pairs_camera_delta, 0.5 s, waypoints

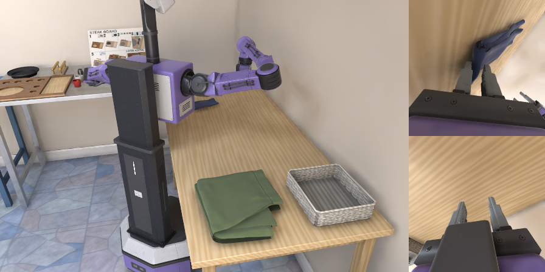R 209 -255 1705, 3 87 49, 24 -48 84, 45. L -137 -194 1959, 81 55 20, 58 -79 -18, 22. Base. Camera 815, -2 -87 -49

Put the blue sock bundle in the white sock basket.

R: position x=+0 y=+0 z=+0 | L: position x=-27 y=-26 z=-9 rotation rx=-0.2 ry=-5.8 rz=+6.1 | base forward=+0 left=+0 turn_left=+0.0
